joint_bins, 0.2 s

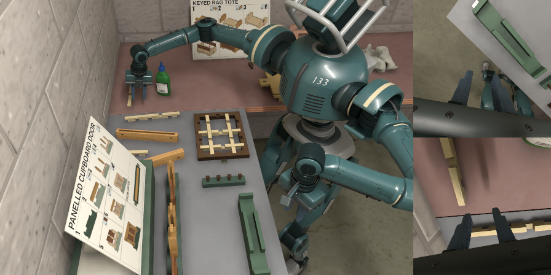R joints 42 81 -49 74 83 -74 108, 415 -614 923, 12 -6 -99, -88 46 -13, 35. L joints 89 62 -78 118 -86 100 -124, 394 261 1060, 0 0 -100, 0 -100 0, 32. Torso joints 440. Base. Camera 917 564 1871, -43 -58 -69, -81 59 1

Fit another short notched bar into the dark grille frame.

138 112 133 79 121 126 99 81 128 128 128 128 128 128 128 75 128 128 128 128
